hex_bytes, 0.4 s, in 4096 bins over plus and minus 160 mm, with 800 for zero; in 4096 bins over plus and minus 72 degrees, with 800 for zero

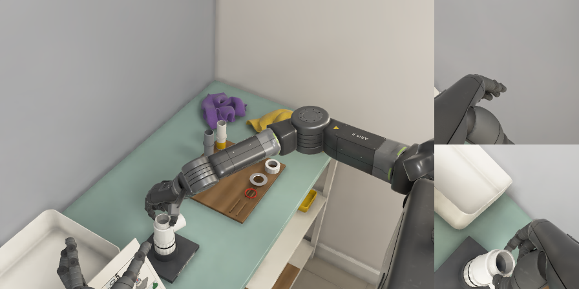R -127 985 810, 0 100 0, -92 0 39, 22, tips 14 21 124, 15 71 126, 7 44 65, -10 41 58, -22 41 52. L -161 621 452, 2 -17 98, 100 1 -2, 96, tips 15 12 123, 21 -106 124, 4 -106 125, -13 -107 122, -28 -104 102. Base. Camera 1142, 1 66 75, 100 -2 0

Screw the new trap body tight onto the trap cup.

7F97FE7F9804803D04EF17F983D7E98097C27EE80080A7F180180D7F38008008007FF7FC7FC800800800000800800800800800800800800800800800800800800800800800800
